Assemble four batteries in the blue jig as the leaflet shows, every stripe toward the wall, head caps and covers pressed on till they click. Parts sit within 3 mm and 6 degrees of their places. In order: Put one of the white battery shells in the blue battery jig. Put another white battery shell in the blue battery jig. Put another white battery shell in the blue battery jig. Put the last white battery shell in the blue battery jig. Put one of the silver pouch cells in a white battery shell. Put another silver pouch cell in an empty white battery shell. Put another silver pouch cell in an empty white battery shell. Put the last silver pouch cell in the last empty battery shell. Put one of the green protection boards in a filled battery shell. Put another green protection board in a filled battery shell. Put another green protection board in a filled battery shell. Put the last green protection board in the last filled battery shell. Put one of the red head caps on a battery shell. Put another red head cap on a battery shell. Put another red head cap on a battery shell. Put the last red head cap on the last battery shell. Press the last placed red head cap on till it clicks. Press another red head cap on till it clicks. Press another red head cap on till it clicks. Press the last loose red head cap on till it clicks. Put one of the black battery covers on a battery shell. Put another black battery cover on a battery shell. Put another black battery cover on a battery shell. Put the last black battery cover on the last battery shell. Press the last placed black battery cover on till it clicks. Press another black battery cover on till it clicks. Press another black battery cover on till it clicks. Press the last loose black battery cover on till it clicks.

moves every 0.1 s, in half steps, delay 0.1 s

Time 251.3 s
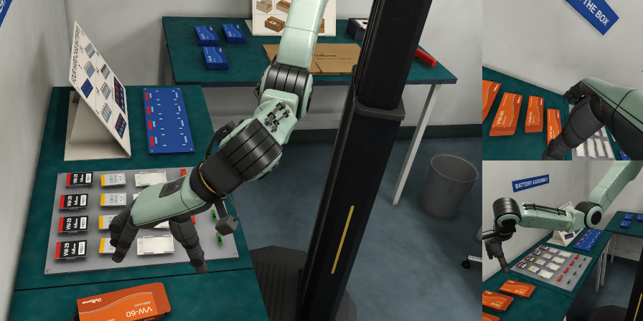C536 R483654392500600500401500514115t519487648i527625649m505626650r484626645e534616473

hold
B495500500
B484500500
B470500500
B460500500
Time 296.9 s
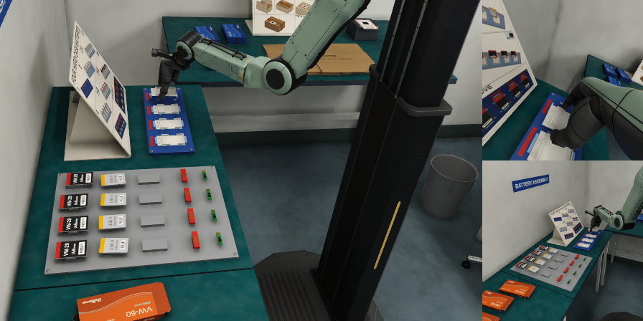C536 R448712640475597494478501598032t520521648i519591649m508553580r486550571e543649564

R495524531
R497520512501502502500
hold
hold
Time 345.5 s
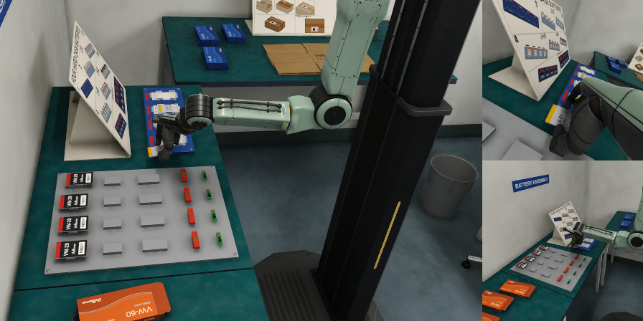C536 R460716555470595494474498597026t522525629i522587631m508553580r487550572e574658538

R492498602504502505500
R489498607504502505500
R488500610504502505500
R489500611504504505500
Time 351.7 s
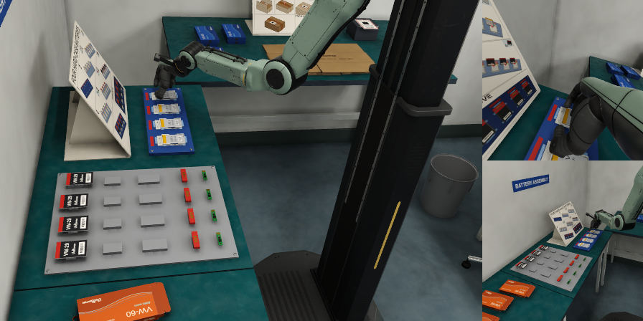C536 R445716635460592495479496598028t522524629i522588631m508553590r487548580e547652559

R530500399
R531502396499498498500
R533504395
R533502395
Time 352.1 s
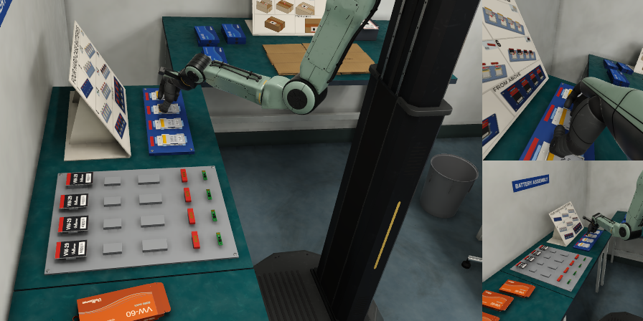C536 R451716615461592495479496598028t522524629i522588631m508553590r487548580e557656550

R533502395
R533502395499500498500
R533502395498500497500
R531502396
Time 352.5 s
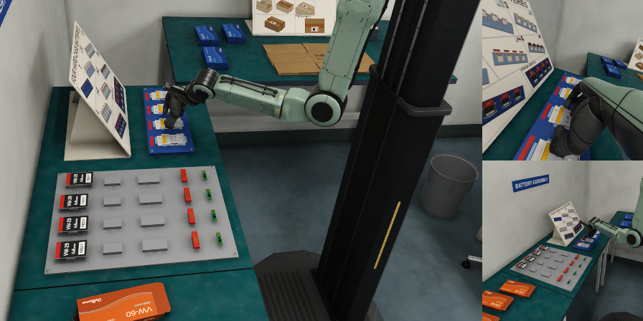C536 R459716592462592496480496598028t522524629i522588631m508553590r487548580e571658540

R531502396
R533502395496498498500
R533502395
R533502395
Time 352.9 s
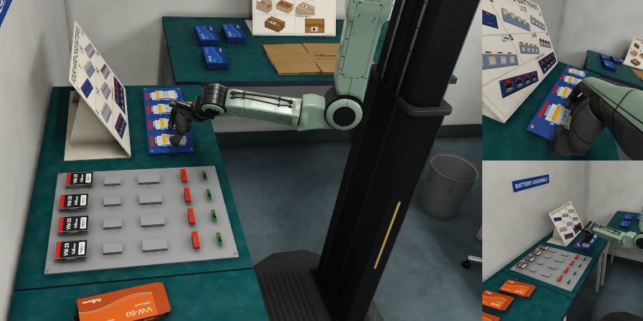C536 R466716570463593495480497598028t522524629i522588631m508553590r487548580e582658538

R533502395498498497500
R533502395
R531502396
R530502394496498498500
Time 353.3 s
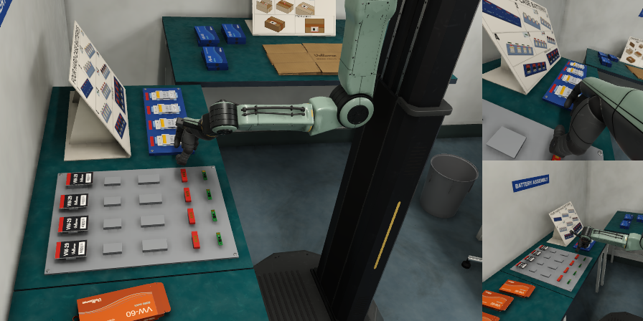C536 R474716544463593495479497598028t522524629i522588631m508553590r487548580e588657542

R531502393
R533502395
R533500395498498497500
R531502393496498495500
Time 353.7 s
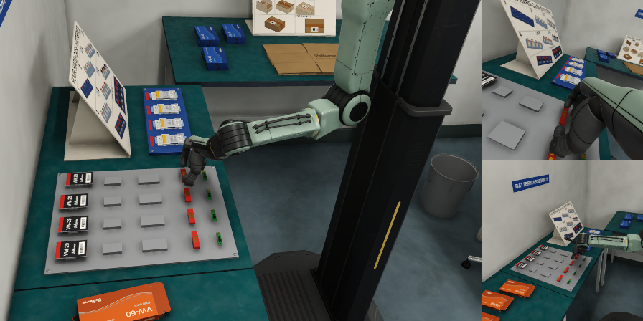C536 R482716521463593495479497598028t522524629i522588631m508553590r487548580e584658543

R531502393
R531502393
R533502395
R533502395496500495500
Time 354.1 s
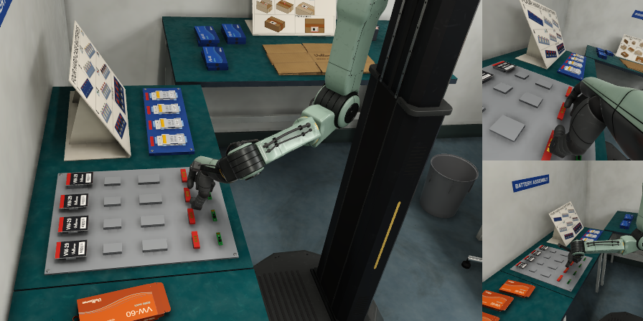C536 R488716501464593494479498598028t522524629i522588631m508553590r487548580e578658540

R531500396
R530500402
R533502412499498496500
R539502437
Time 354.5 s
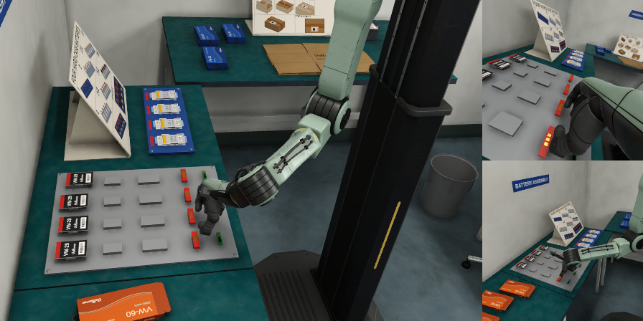C536 R495716480465593493479499598028t522524629i522588631m508553590r487548580e570657529

R543500464
R545502487
R541506502
R527512507
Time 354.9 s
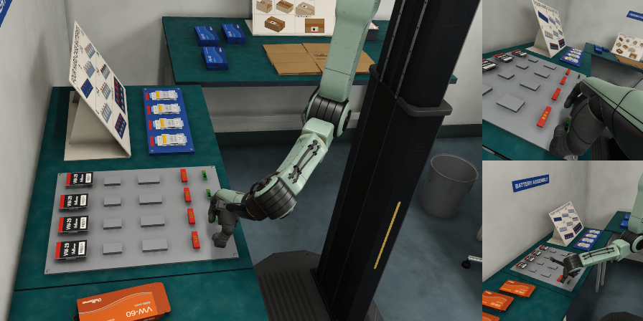C536 R505717473466594493479499598028t522524629i522588631m508553590r487548580e570657525

R511518502
R504514499
hold
hold
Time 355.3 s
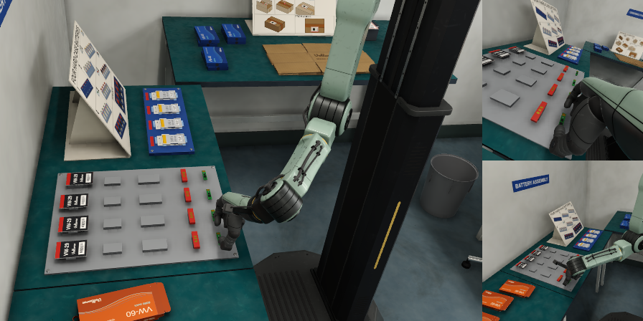C536 R507719474466594493478500598028t522524629i522588631m508553590r487548580e571657527

hold
hold
R498512501
R500524503498502501500
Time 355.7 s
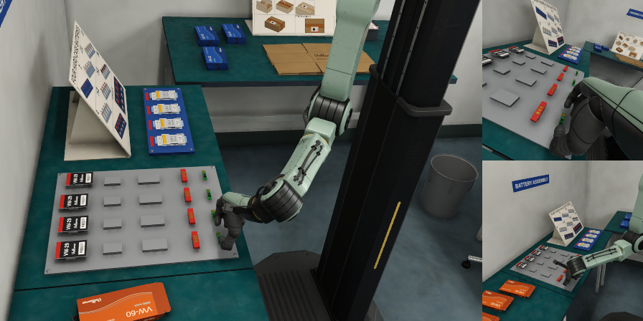C536 R507720474466594493478500598028t522524629i522588631m508553590r487548580e571657527

R500526503
R500520500
R500512500
hold
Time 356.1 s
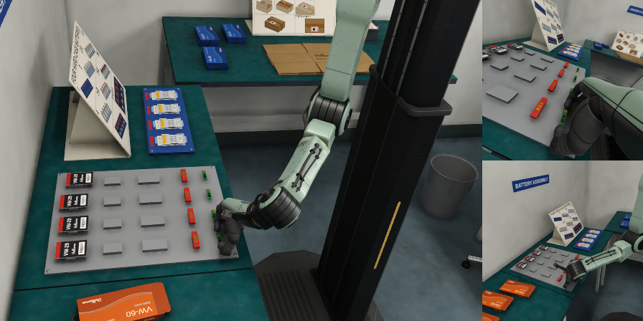C536 R507725474466594493479500598028t522524629i522588631m508553590r487548580e571657526

hold
Rt500502500i500498500
Rt501506500i501495500
Ri501495500
Ri501495500
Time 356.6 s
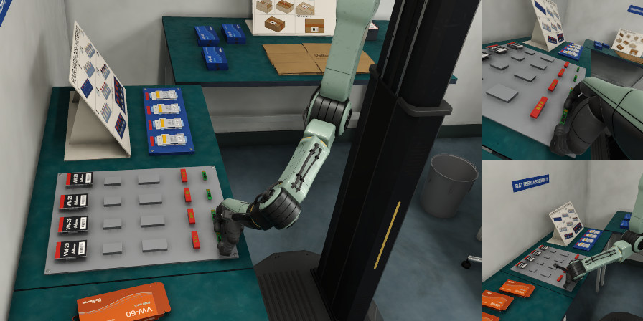C536 R507725474466594493479500598023t522527629i522585631m508553590r487548580e571657526

Rt500499499i500499499m500500499r500500499
Rt500500499i500498499m500500497r500500497
Rm500499496r500500496
Rt500502500i500498500m500500496
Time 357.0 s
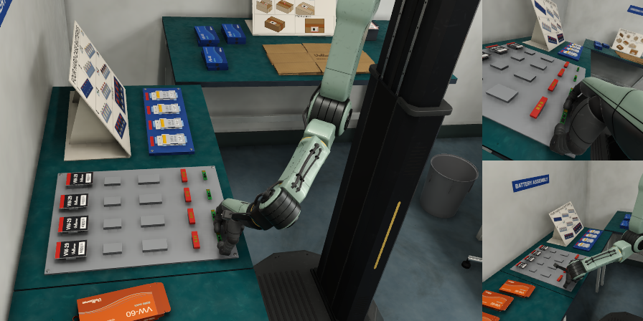C536 R507725474466594493479500598022t522527629i523584630m508553588r487548578e571657526

Rm500500496r500500497
Rt500502499r500501497
Rm500500498
R500498500
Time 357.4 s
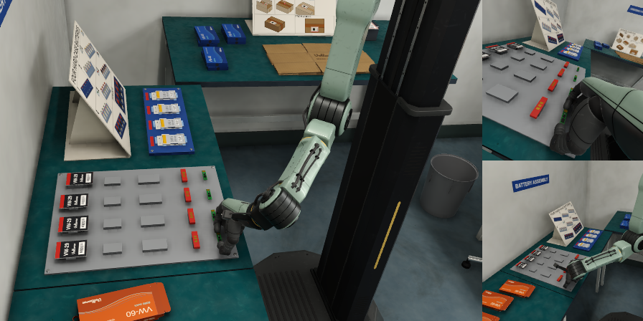C536 R507725474466594493479500598022t522528629i523584631m508553584r487549574e571657526

R500488500
R498476501
R494470509t500502500i501497499m500500499
R488470524502500499500
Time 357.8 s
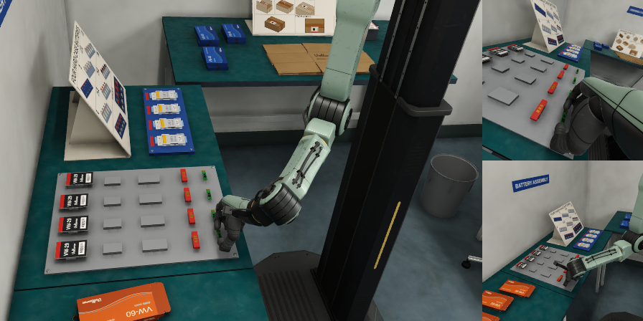C536 R507721474466594492479500598021t522528629i523584631m508553583r487549574e571657527

R477476546500500497500
R467482566500500497500
R458490582500500497500
R454494590503500498500
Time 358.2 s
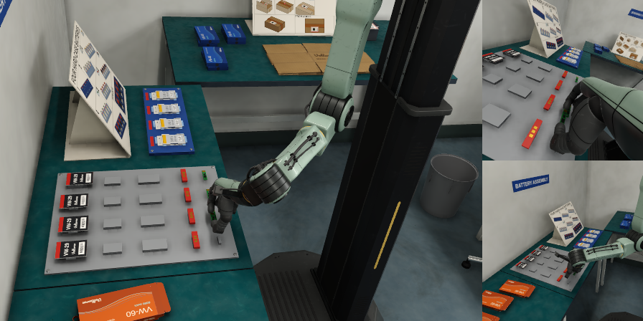C536 R501716486468595493479501598021t522528629i523583631m508553582r487549574e573658533

R453496596503500498500
R453498596503500498500
R452500594503502498500
R450500595503502498500
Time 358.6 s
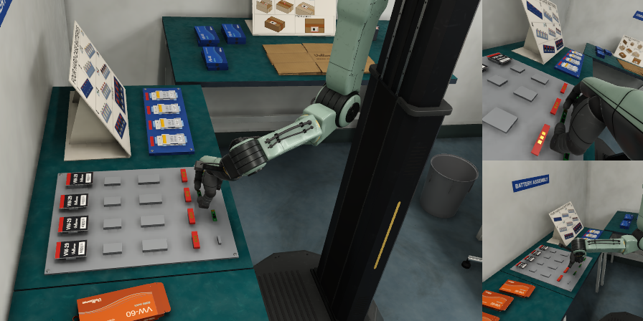C536 R490716509473596494479500598021t522528629i523583631m508553582r487549574e579658541

R450500595505500496500
R450498595505500496500
R450498595503502498500
R450500595503502498500
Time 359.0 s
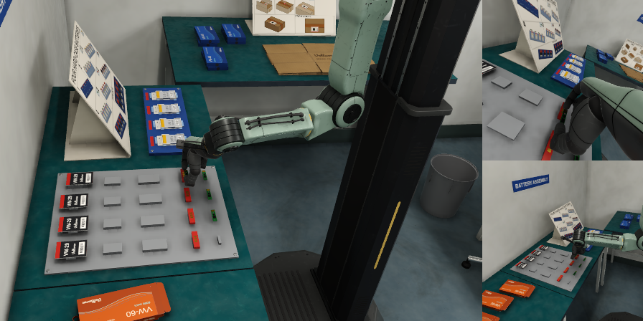C536 R480716527476597495479500598021t522528629i523583631m508553582r487549574e581658541

R450500595505500496500
R450498595505500496500
R450498595505502496500
R450500595505502496500
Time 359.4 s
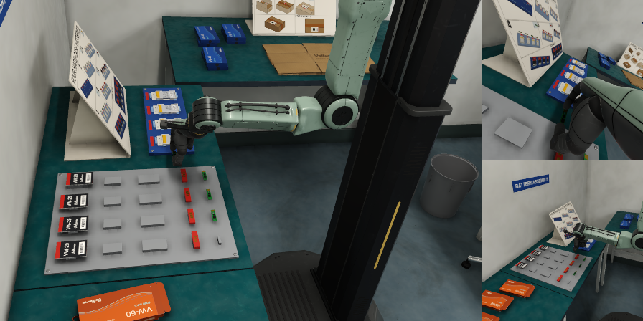C536 R470716548480598496479499598021t522528629i523583631m508553582r487549574e577658539

R450502595
R454504593503500498500
R458510582503500498500
R465514567
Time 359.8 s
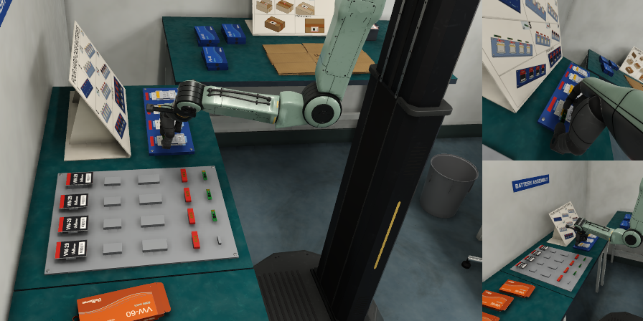C536 R458717571483599498479499598021t522528629i523583631m508553582r487549574e564657539

R477518544503502500500
R488520521
R495512506
hold
